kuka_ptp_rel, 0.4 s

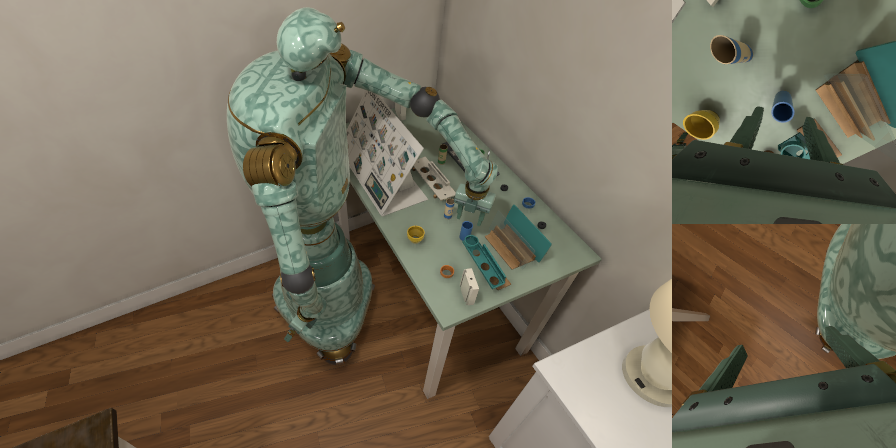R joints 23 26 -120 52 -121 33 -121, 22 -298 509, -41 -5 -91, 20 97 -15, 110. L joints 74 8 -90 55 101 -91 155, 547 65 862, 0 1 -100, 98 -20 0, 56. Torso joints 381. Base. Camera 497 -907 1956, -26 59 -77, 95 31 -8

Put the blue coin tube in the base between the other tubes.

R: PTP_REL {A1 -0.01, A2 0.00, A3 0.01, A4 -0.03, A5 0.05, A6 -0.02, A7 -0.06}
L: PTP_REL {A1 -0.22, A2 -0.24, A3 -0.11, A4 0.04, A5 -0.27, A6 0.19, A7 0.27}
